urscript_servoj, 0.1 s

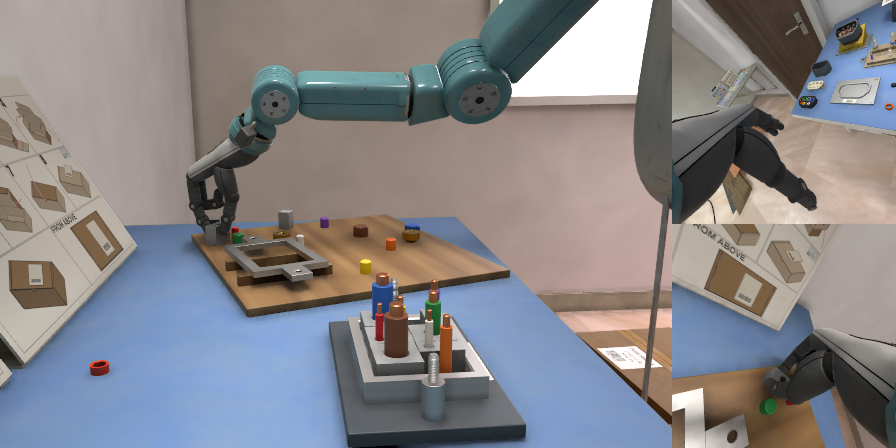R joints 14 40 15 68 14 -61 35, 429 -648 39, 0 0 -100, 58 -82 0, 5, tips 15 32 124, 16 60 125, 6 44 69. L joints 50 104 -58 124 57 -57 68, 373 499 248, 0 0 -100, -86 -50 0, 96, tips 15 12 123, 21 -106 124, 4 -106 125. Torso joints 425. Base. Camera 756 279 267, -49 -84 -23, -86 51 -2
servoj([0.2498, 0.6920, 0.2588, 1.1824, 0.2411, -1.0571, 0.6063]) # right
rq_move(241) # right
set_thumb([0.015, 0.032, 0.124]) # right
set_index([0.016, 0.060, 0.125]) # right
set_middle([0.006, 0.044, 0.069]) # right
servoj([0.8658, 1.8122, -1.0121, 2.1668, 0.9966, -0.9932, 1.1823]) # left
rq_move(0) # left
set_thumb([0.015, 0.012, 0.123]) # left
set_index([0.021, -0.106, 0.124]) # left
set_middle([0.004, -0.106, 0.125]) # left
set_torso([0.425])
set_base([0.000, 0.000, 0.0000])

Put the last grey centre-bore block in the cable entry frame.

servoj([0.2477, 0.6947, 0.2615, 1.1928, 0.2434, -1.0668, 0.6063]) # right
rq_move(255) # right
set_thumb([0.017, 0.046, 0.120]) # right
set_index([0.018, 0.047, 0.120]) # right
set_middle([0.006, 0.044, 0.067]) # right
servoj([0.8658, 1.8126, -1.0124, 2.1665, 0.9973, -0.9924, 1.1819]) # left
